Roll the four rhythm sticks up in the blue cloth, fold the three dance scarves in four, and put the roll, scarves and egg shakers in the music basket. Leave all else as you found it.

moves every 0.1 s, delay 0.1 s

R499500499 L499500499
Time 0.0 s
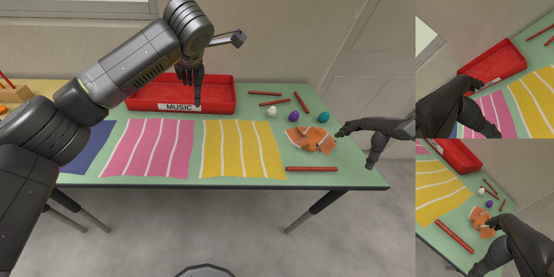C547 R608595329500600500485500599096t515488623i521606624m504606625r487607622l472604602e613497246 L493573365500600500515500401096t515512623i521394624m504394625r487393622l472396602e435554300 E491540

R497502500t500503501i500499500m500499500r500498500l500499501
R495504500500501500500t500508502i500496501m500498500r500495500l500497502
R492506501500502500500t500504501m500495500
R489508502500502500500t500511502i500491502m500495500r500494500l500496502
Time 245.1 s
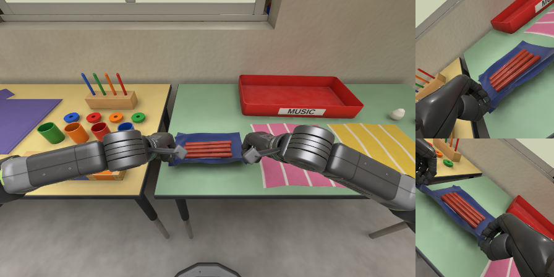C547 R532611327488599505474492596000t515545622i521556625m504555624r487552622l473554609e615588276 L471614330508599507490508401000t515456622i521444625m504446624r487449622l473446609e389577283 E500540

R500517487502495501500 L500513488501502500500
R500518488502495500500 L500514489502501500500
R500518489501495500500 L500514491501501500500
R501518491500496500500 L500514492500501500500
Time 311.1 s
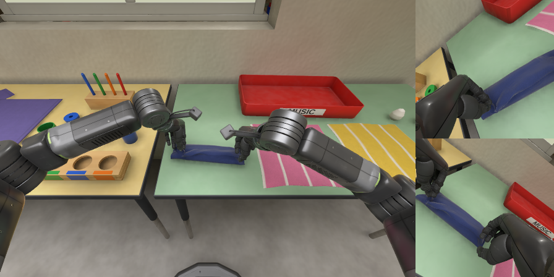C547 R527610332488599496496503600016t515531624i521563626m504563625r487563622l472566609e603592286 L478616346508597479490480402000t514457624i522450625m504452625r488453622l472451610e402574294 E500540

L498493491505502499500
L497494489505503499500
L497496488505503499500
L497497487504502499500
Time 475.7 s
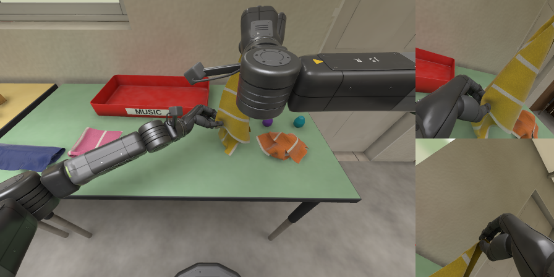C547 R525538356518556581500418557000t515545621i521556625m504556624r487553622l472555610e595532296 L511598358591541507500517402000t515458623i520445625m504449625r487452622l472450609e403592287 E500540

R502503501499498501500 L480495501504498508500
R502503501498498501500 L477493501505498509500e483479497
R503504502498498502500 L475492501505498510500e481476497
R503505502498498502500 L475490501505498511500
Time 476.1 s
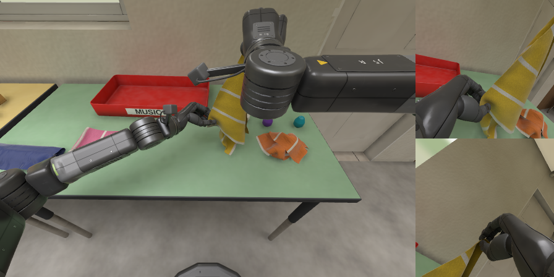C547 R526539357516558580500419559000t515545621i521556625m504556624r487553622l472555610e597533295 L504597359586549511500522402000t515458623i520445625m504449625r487452622l472450609e397586286 E500540

R503506504498498502500 L476490501505498511500
R503505504498498502500 L477488502505497511500
R503506504498497502500 L478488502506497512500
R504505504498497502500 L479486503506496512500
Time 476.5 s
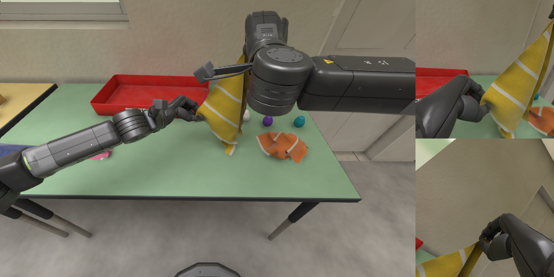C547 R526541358512561579501421561000t515545621i521556625m504556624r487553622l472555610e600535295 L494593359577561518500529404000t515458623i520445625m504449625r487452622l472450609e391578284 E500540

R504505504497497502500 L480485503506496512500
R504505505497498502500 L481484504507495512500
R504506505497498502500 L482483504507495512500
R504506506497497502500 L483481505507495511500
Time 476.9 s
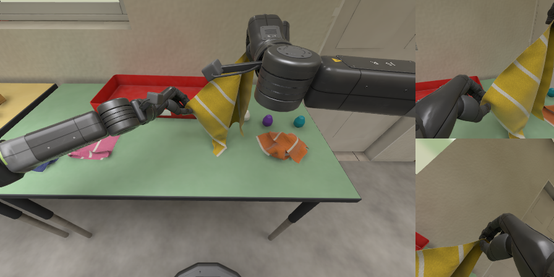C547 R528543361507564577500423564000t515545621i521556625m504556624r487553622l472555610e603537293 L485587362565571528500537407000t515458623i520445625m504449625r487452622l472450609e388571283 E500540

R504505506497497503500 L484480505507495511500
R503505506497498503500 L486480505507495511500e498482501
R503505506497498502500 L488479505506495511500e501482503
R503505506497498502500 L490478505506494511500
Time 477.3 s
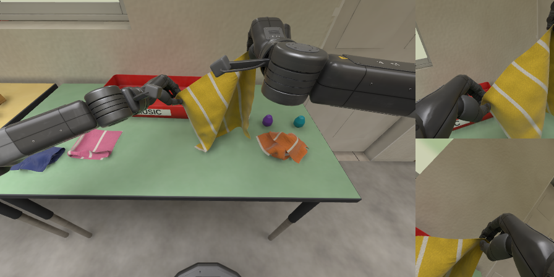C547 R529546364502568573501426568000t515545621i521556625m504556624r487553622l472555610e605539292 L477578365549577541500547412000t515458623i520446625m504449625r487452622l472450609e386563283 E500540

R503505506497498502500 L492478505506494510500
R503505506497498501500 L493477505506495509500
R502504506497499501500 L494475505506495508500
R502503506497499501500 L494474505506495507500
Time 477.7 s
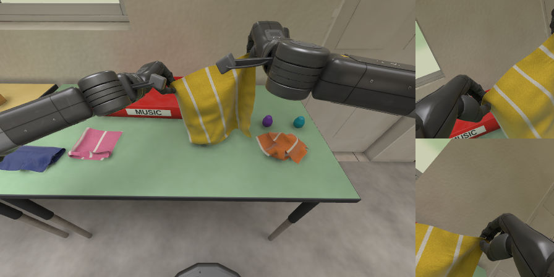C547 R530548366499571571500429571000t515545621i521556624m504556624r487553622l472555610e606540292 L474571367536579549500553415000t515458623i520446625m504449625r487452622l472450609e387560285 E500540

R502504506497499501500e500497499 L495473506506494507500
R503504507497499501500 L495473506505495508500
R502503506497499502500 L498474505505495507500e508482507
R502503505497499502500 L498477504505496506500
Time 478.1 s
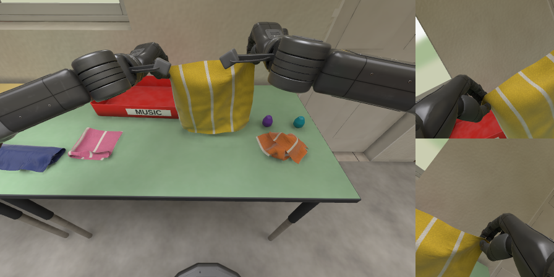C547 R531550369497574567500433574000t515545621i521556624m504556624r487553622l472555610e607540291 L471560370524578558500559420000t515458623i520446625m504449625r487452622l472450609e390555288 E500540

R501502504498499501500 L500480504504496505500
R501501503499499500500 L500485503503497504500
R500501501 L500491501
R500501500
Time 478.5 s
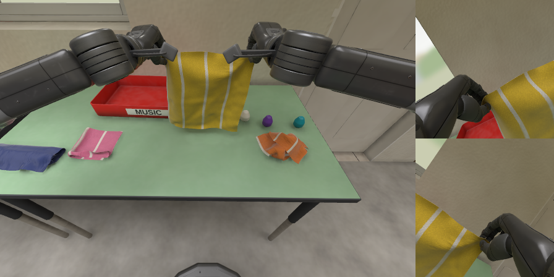C547 R531551371495576565500435576000t515545621i521556625m504556624r487553622l472555610e607540291 L470551373515576563500564423000t515458623i520446625m504449625r487452622l472450609e393550290 E500540

hold
hold
hold
hold
